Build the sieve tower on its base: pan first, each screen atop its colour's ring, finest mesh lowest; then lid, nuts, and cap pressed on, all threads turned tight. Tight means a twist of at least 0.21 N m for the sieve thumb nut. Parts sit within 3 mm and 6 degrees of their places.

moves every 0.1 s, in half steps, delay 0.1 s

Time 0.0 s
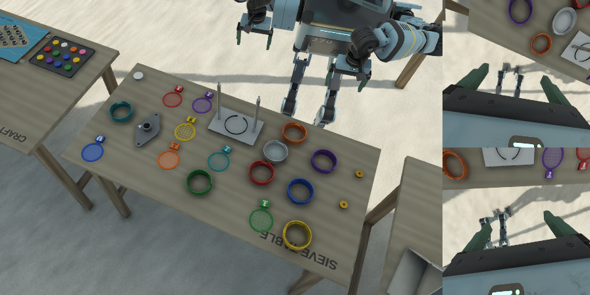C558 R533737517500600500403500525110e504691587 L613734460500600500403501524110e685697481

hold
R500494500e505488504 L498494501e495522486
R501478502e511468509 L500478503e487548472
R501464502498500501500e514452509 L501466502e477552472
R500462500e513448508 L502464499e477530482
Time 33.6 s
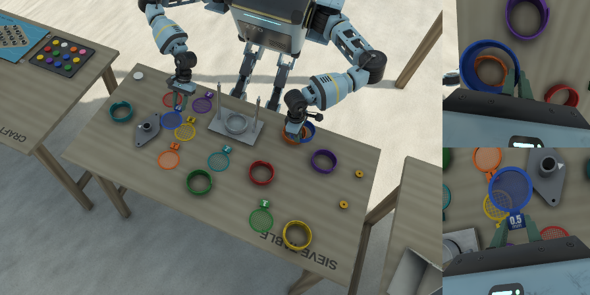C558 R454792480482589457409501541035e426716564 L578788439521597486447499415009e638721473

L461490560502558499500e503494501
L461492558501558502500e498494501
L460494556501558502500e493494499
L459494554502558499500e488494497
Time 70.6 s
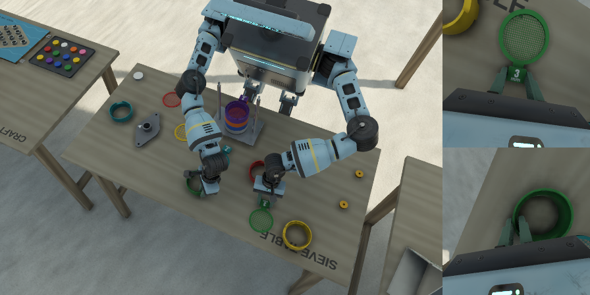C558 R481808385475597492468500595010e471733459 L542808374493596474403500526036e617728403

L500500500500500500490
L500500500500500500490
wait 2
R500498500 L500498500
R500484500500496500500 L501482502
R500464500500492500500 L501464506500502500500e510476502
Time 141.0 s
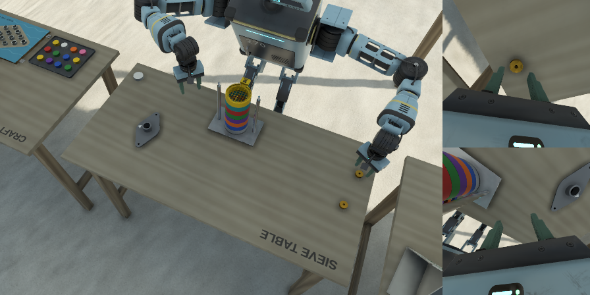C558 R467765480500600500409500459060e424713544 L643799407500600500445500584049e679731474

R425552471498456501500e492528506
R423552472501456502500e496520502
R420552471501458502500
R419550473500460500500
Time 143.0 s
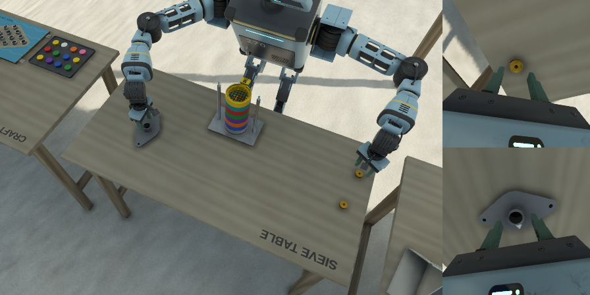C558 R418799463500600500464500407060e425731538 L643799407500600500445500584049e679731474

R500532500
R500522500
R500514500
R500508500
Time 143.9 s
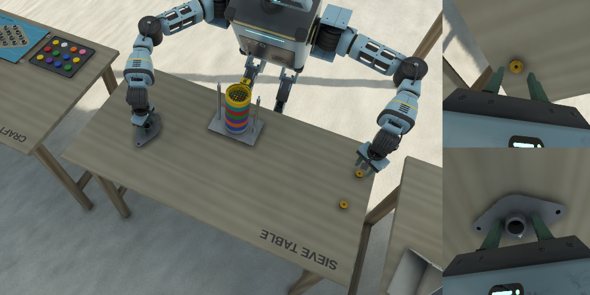C558 R419807462500600500464500407060e426735537 L643799407500600500445500584049e679731474

R500500500500500500460
R500500500500500500460
R500500500500500500490
R500500500500500500490
R500500500500500500490
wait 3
R500498500
R500484500
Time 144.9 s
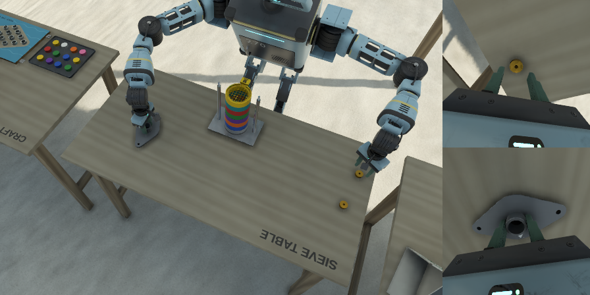C558 R419807462500600500464500407039e426735537 L643799407500600500445500584049e679731474

R504464500500504500500
R520442500500512500500
R537424498500518500500e496460506
R554418497500526500500e499458503
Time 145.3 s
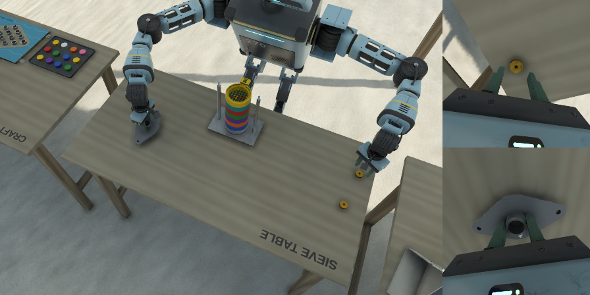C558 R420800462500600500460500408039e425732538 L643799407500600500446500584049e679731474

R567422498500532500500e503460497
R573426497500536500500e505462497
R576428498502538499500e510462489
R578432497502540499500e515466484
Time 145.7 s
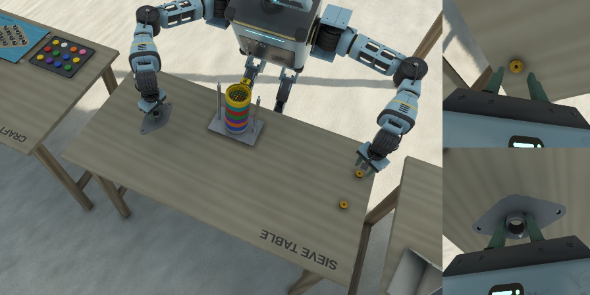C558 R434783462499600500440499420039e425723538 L643799407500600500445500584049e679731474

R579432494500544500500e517464484
R577434495500546500500e519464480
R576436498499546498500e521464479
R578434497499546498500e525462478
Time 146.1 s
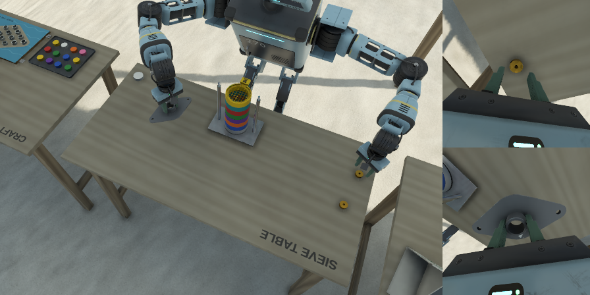C558 R451768461499600500417499444039e429715535 L643799407500600500445500584049e679731474

R576434498500546500500e529462476
R577434500500546500500e533454476
R580436501500546500500
R580436503500546500500
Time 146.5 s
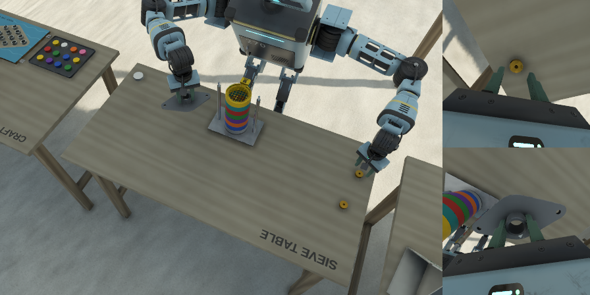C558 R468754461499600500403499475039e435706530 L643799407500600500445500584049e679731474

R583442504502544499500
R587450506501542497500
R593456510499540498500e546458481
R596468513500538500500
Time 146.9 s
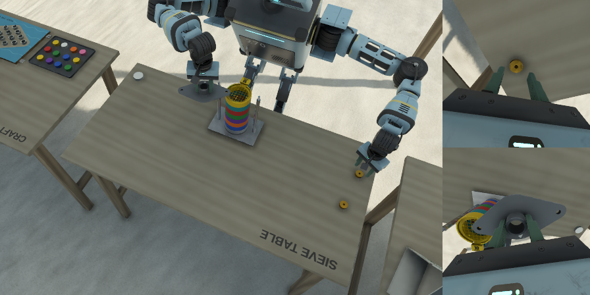C558 R486741462500600501400500509039e444697524 L643799407500600500445500584049e679731474

R599480518500536500500
R593496521500530500500
R582508520500522500500
R560512516500516500500e529488487
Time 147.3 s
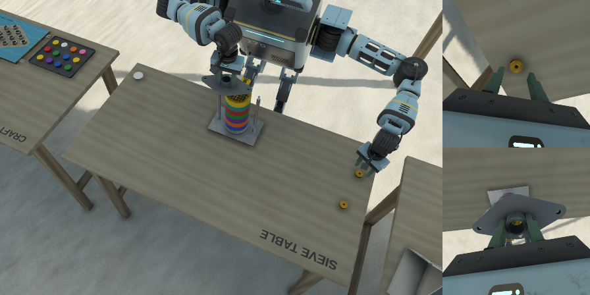C558 R507736466499600501406499535039e454690520 L643799407500600500445500584049e679731474

R540510510499510498500e519490493
R518506505
R505504502
R500500500500500500500
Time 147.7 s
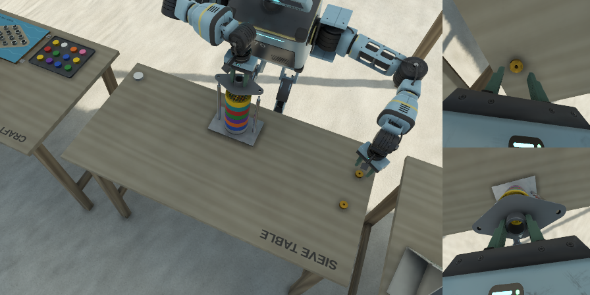C558 R517739468500600501409500542039e459689518 L643799407500600500445500584049e679731474

hold
R500502500
R500518500 L497506497
R499534498 L493512494
R498530496500502500500 L496524495499502498500
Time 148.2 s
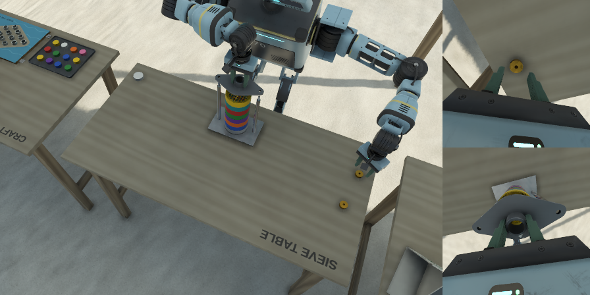C558 R517740468500600501409500542039e459689518 L643800407500600500445500584049e678731474

R501520497 L499532498
R500516500 L500530500500500500500
R500516500 L500522500
R500516500 L500514500
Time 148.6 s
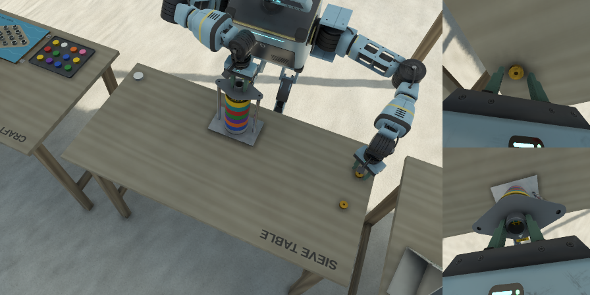C558 R517745468500600501410500543039e458692517 L642805406500600500446500584049e677732473

R500514500 L500508500
R500512500 L500504500
R500510500
R500506500
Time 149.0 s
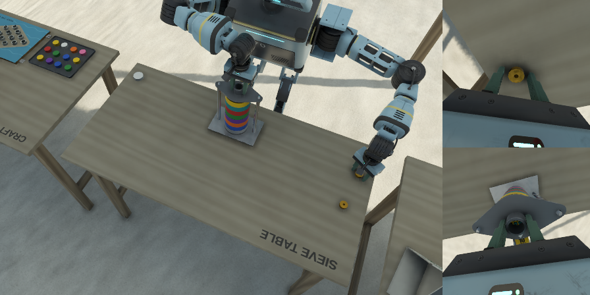C558 R517749468500600501410500543039e457694516 L642808406500600500446500584049e677733472

hold
hold
R500502500500500500527 L500500500500500500460
L500500500500500500460
L500500500500500500460
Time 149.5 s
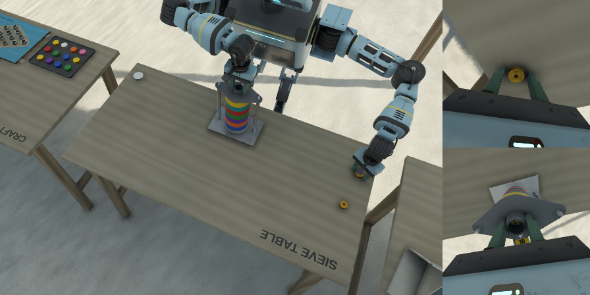C558 R517750468500600501410500543039e457694516 L642808406500600500446500584046e677733472

R500500500 L500500500500500500469
hold
hold
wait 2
R500490500
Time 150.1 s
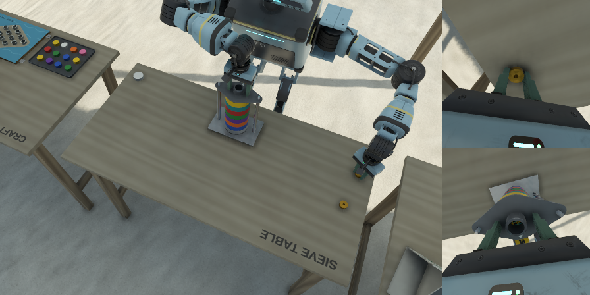C558 R517750468500600501410500543066e457694516 L642808406500600500446500584029e677733472

R500474500e507482506
R497460503 L500490500
R494452505 L498474501500498500500
R478454515 L487456506500492500500
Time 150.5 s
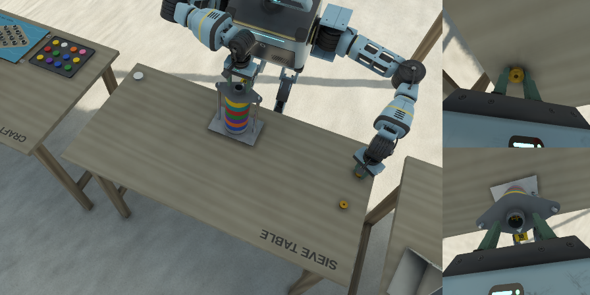C558 R516744468500600501410500543066e458691517 L642807406500600500446500584029e677733472

R454466530 L469440514500486500500
R432484544 L449432523500478500500
R417500554e430502563 L431430532500472500500
R410514559 L422438536502468499500
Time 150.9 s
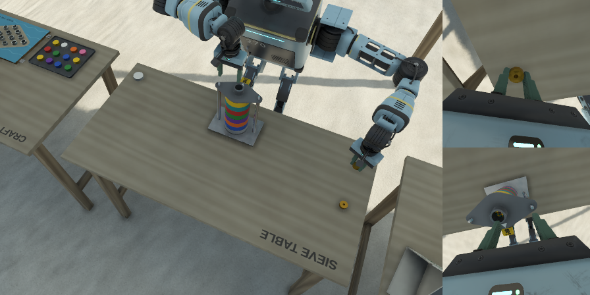C558 R506738475500600500410500543066e450689524 L634793410500600499435501576029e678731474

R410524559 L418444538503464501500
R413534555 L418448538501460502500e481482478
R415540555 L418450538500458500500e479480474
R417544554501500502500 L420452537500458500500e470480472
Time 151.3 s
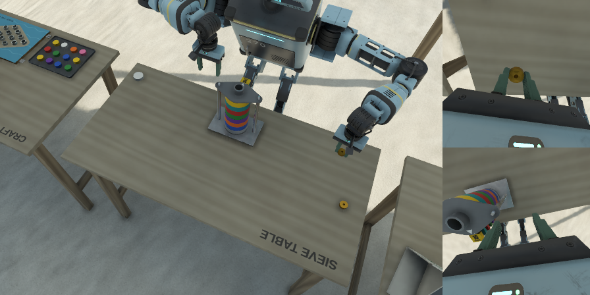C558 R486744488500600500410500543066e433694540 L616781418500600500417501555029e675728470

R417548554 L418454538503456501500e466480469
R419550553 L417454536501454502500e463478467
R419554553 L418454538500454500500e458474466
R420554550 L418452538500454500500e451468465
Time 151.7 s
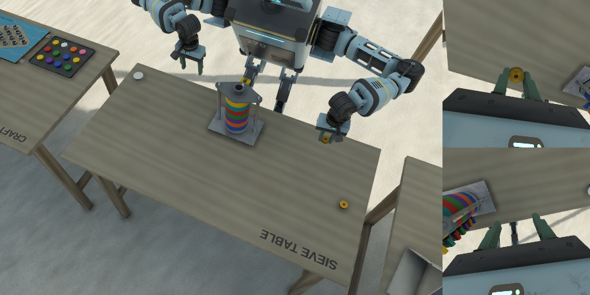C558 R470753499500600500410500543066e422704558 L601772426500600500404500529029e668723463

R420556550 L418454538502454499500
R421556549 L420452537501454502500
R420554550 L423450538501454502500
R420554552e498540587 L423450538500454500500
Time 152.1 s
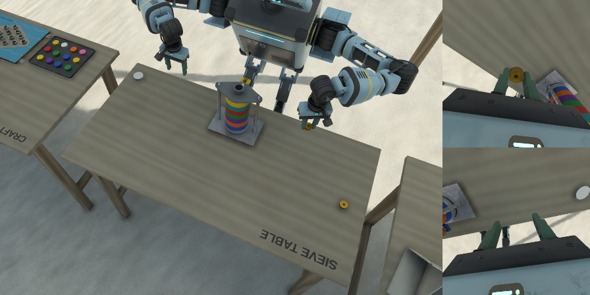C558 R451767511500600500410500543066e416716577 L581760435500600500400500490029e657717456

R419552553 L421450539500456500500
R418550551 L419450539500458500500e430454482
R418550551 L418452542500460500500e426448488
R418550551 L416456543501462502500
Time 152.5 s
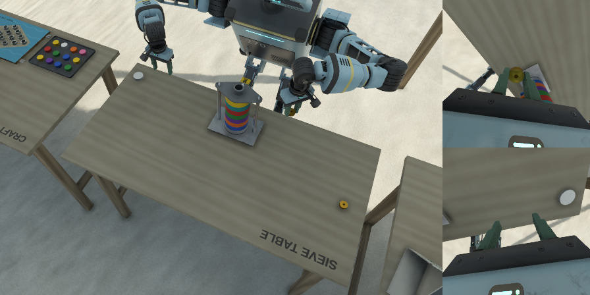C558 R433778522500600500409500542066e417725595 L564749444500600500409500459029e642708451

R418548551 L414460544501464502500
R416548552 L416466543500468500500
R416548552 L423474542500474500500
R421548549 L434482535500480500500e437472507
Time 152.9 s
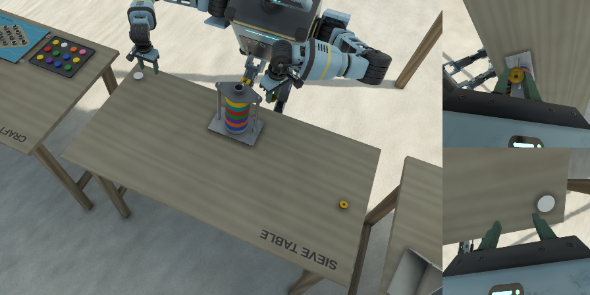C558 R415789533500600500409500542066e420732609 L545741454501600500422500437029e624698449

R432542543 L454490525501488502500e458478508
R442534536 L474496514501494502500
R459524526
R476514515
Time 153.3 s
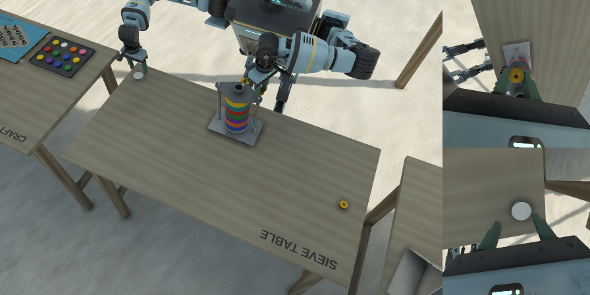C558 R401798542500600500409500543066e423734615 L537739459500600500428500431029e613694451

R490506507 L500500500
hold
R502500499500498500500 L500500500
hold
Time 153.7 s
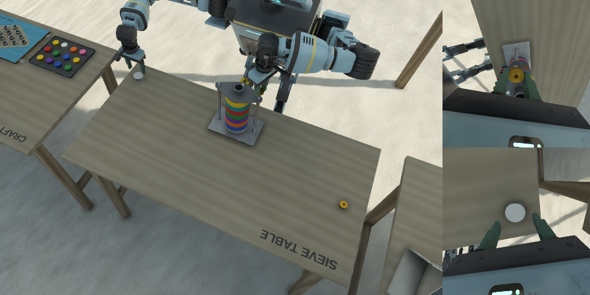C558 R398799544500600500409500542066e424734616 L536739459500600500428500431029e613694451

hold
L500506500
L501514502497500499500
L501516502
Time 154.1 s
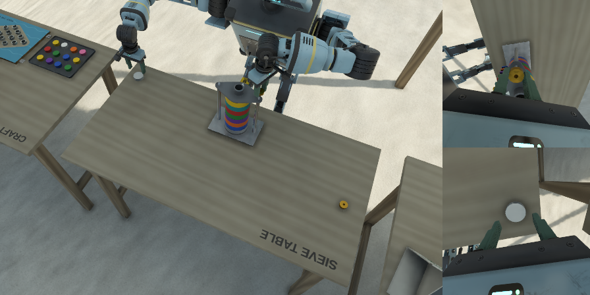C558 R399799543500600500409500542066e424734616 L537740459500600500428500431029e613694451

L500514500500500500500
L499512498
L500508500
hold
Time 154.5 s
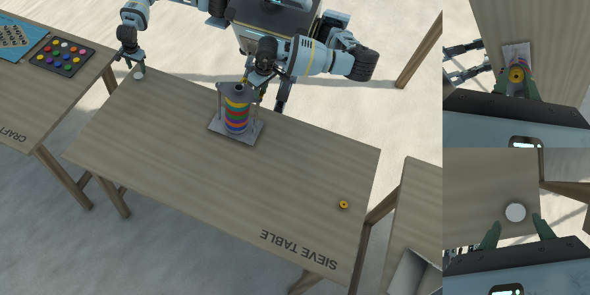C558 R399799543500600500409500542066e424734616 L537744459500600500428500431029e613695450

L500500500
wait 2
L498500501
L498502501
L498506501
L500508500
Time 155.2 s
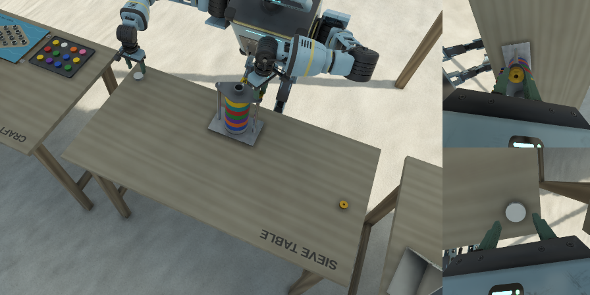C558 R399799543500600500409500542066e424734616 L536744459500600500428500431029e613696450

L500510500
L500512500
L500510500
L499506498500502500500
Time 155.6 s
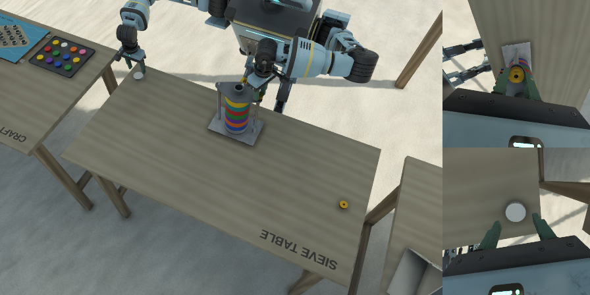C558 R399799543500600500409500542066e424734616 L536746459500600500428500431029e613697449

L499502498500516500500
L499502498500534500500
L499502498500562500500
L499504498501586502500e501516493
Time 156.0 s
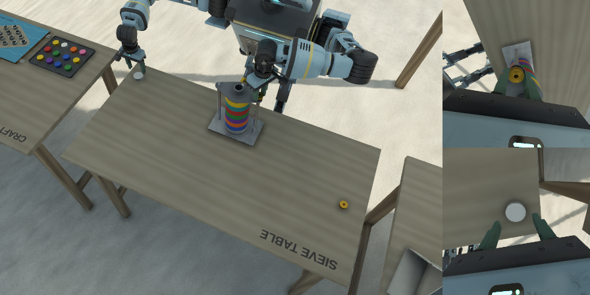C558 R399799544500600500409500542066e424734616 L536747459500600500420500441029e613698449

L499504498501598502500
L500504500500602500500
L500504500501602502500
L500504500501604502500e497522493
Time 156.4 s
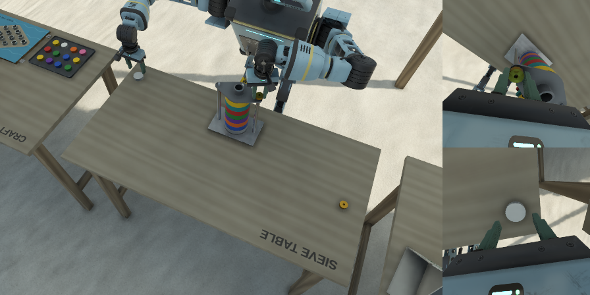C558 R399799544500600500409500542066e424734616 L536747459501600500400501506029e612702447

L500504500499604503500
L500504500501604502500
L500504500500604500500e499520494
L500504500500604500500
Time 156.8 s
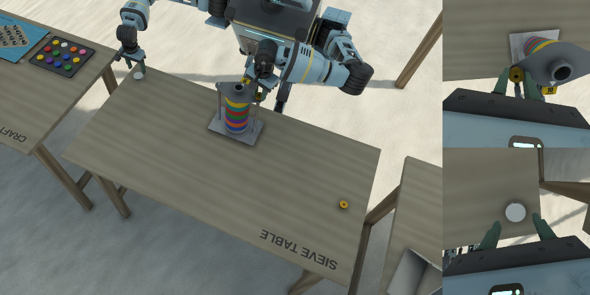C558 R399799543500600500409500542066e424734616 L536747459500600500433500575029e611707446

L500504500500604500500
L502504499501604502500e496520495
L502504499501604502500e503496501
L502504499500604500500
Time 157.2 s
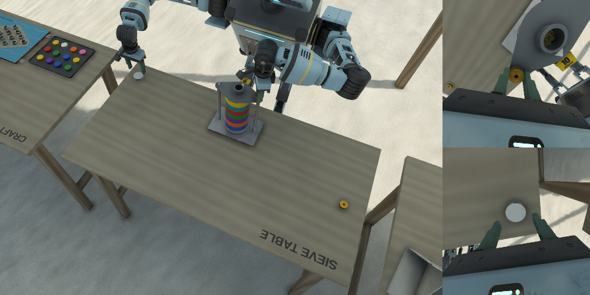C558 R399799543500600500409500542066e424734616 L536747459500600500505500600029e610711445

L502504499500604500500e499508498
L502504499500604500500e504500500
L502504499500602500500e505492502
L502504499500604500500
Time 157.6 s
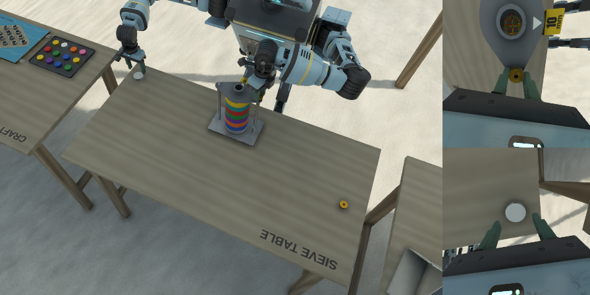C558 R399799544500600500409500542066e424734616 L536747459500600500573500568029e610710445

L502504499501604502500e501510497
L502504499501604502500e507494501
L502504499501604502500
L501504497500604500500e503512497
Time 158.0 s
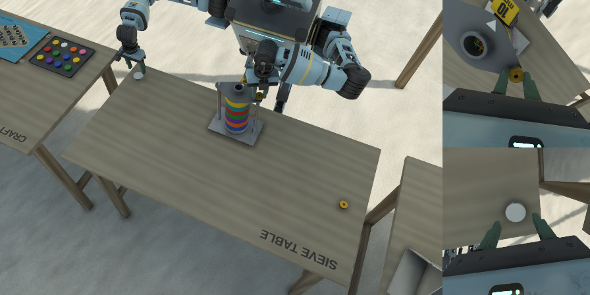C558 R399799543500600500409500542066e424734616 L536747459500600500600500497029e610710445

L501504497499604503500e503496501
L501504497499604503500e505492502
L501504497501604502500
L501504497500600500500
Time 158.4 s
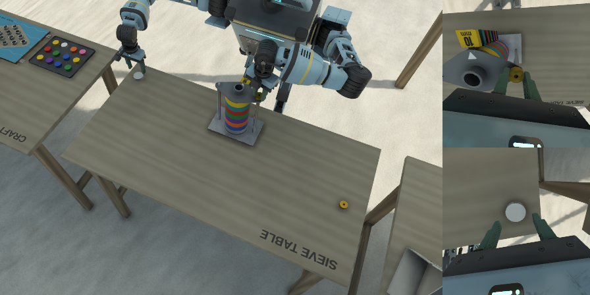C558 R399799544500600500409500542066e424734616 L536747459500600500569500427029e611709445

L501504497500586500500e500518496
L501504497500566500500
L501504497500538500500
hold
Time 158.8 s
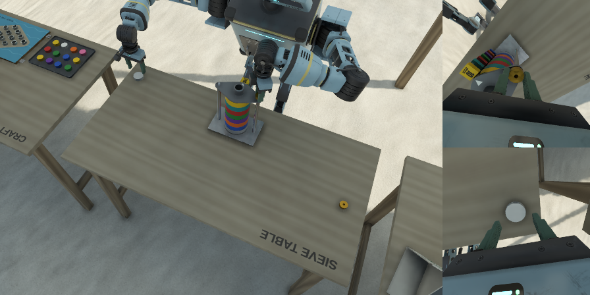C558 R399799544500600500409500542066e424734616 L536747459500600500512500401029e609713444

hold
L501504497500472500513
L501504497500442500500e505490502
L500502500500416500500
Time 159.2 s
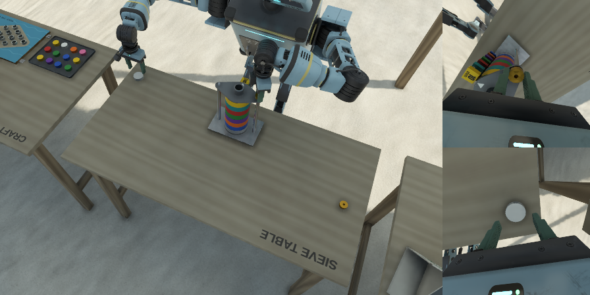C558 R399799544500600500409500542066e424734616 L536747459500600500514500401036e609713444

L500498500500398500500e509478505
L500500500500392500500
L500500500500390500500
L500500500500390500500e505478506
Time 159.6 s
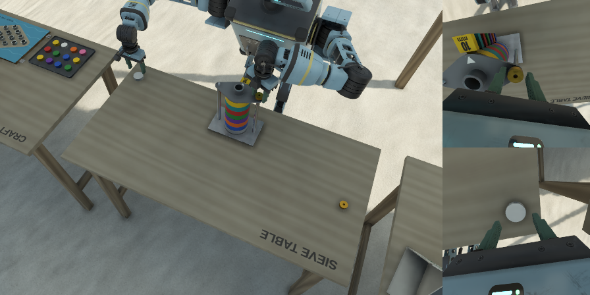C558 R399799543500600500409500542066e424734615 L536747459500600500576500434042e611709445

L500500500500390500500
L500498500500388500500e508476507
L500500500502390499500
L500500500502392499500e502478508
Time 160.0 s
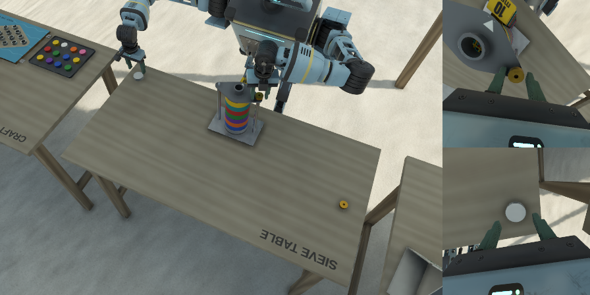C558 R399799543500600500409500542066e424734616 L536747459500600500599500513042e612705446

L500500500500390500500
L500498500500390500500e502474510
L500500500502390499500
L500500500502390499500e501474511
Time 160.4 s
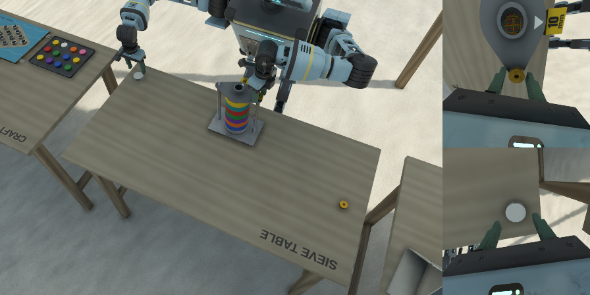C558 R399799543500600500409500542066e424734616 L536747459500600500558500582042e613700448

L500500500500390500500
L500498500499390498500e500472513
L500500500502390499500
L499500498500390500500e504474514
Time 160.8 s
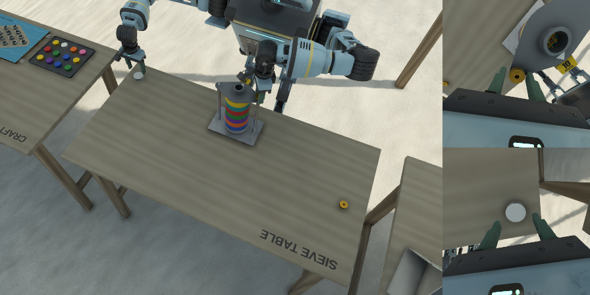C558 R399799543500600500409500542066e424734615 L537747459500600500478500598042e613694451

L500500500500390500500
L498500501500390500500e499468518
L500500500502390499500
L500498500502390499500e498470519
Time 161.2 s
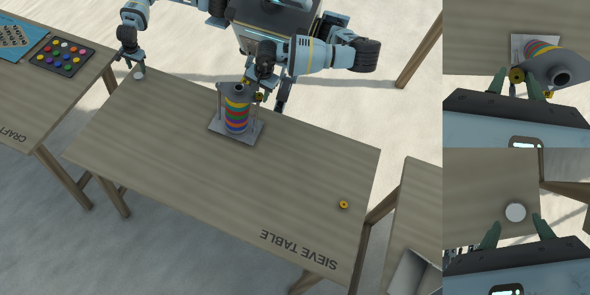C558 R399799543500600500409500542066e424734616 L536747459500600500413500550042e613688454

L500500500500390500500
L500500500500390500500e497468523
L500500500500394500500
L500498500500410500500e500494504
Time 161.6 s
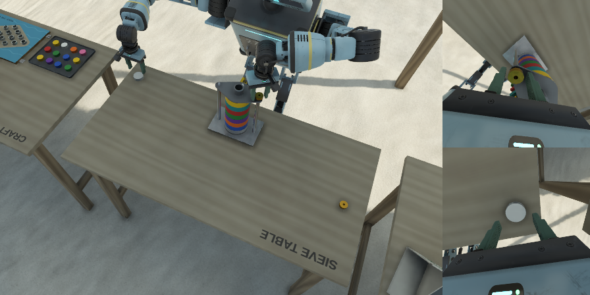C558 R399799543500600500409500542066e424734616 L536747459500600500405500469042e613682458

L500500500500430500500e502518486
L502502499502460499500
hold
hold
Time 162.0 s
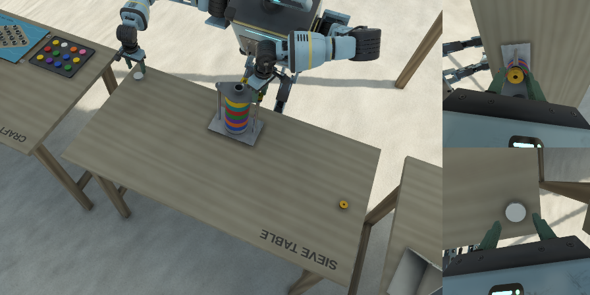C558 R399799543500600500409500542066e424734616 L536747459500600500433500425042e613682458

hold
L500500500498528501460e504522485
L501500502498558501460
L501502502500584500460
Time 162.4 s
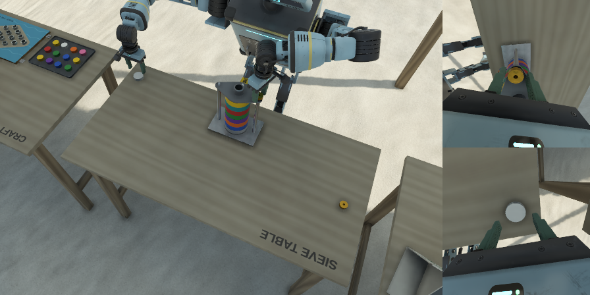C558 R399799544500600500409500542066e424734616 L536747459500600500428500431040e613684456

L500500500500600500500e500526485
L500500500500608500500
L498500501500610500500
L498500501500610500500e498526486
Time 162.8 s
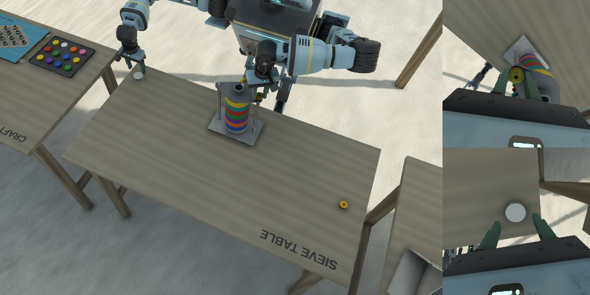C558 R399799543500600500409500542066e424734616 L536747459500600500400500495031e613691452

L498502501500610500500
L498502501500610500500e497524488
L498502501500610500500
L499502503500608500500
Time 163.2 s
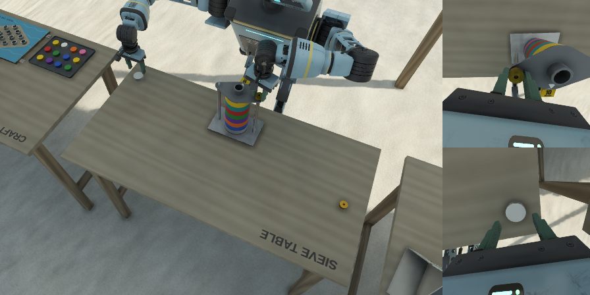C558 R399799543500600500409500542066e424734616 L536747459500600500429500571031e613696449

L499502503501610502500e496524491
L499502503501610502500
L499502503500610500500e497520493
L499502503500610500500
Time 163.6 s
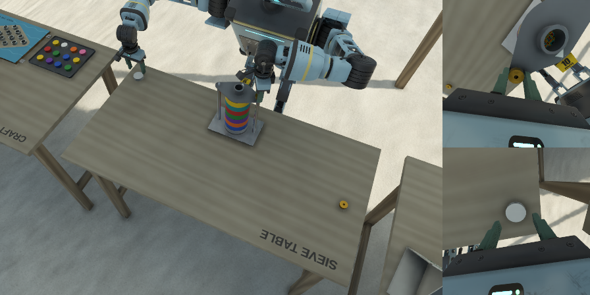C558 R399799543500600500409500542066e424734615 L536747459500600500504500600031e612702447

L500502504500610500500
L500502504501610502500e495520494
L500502504501610502500
L500502504500610500500
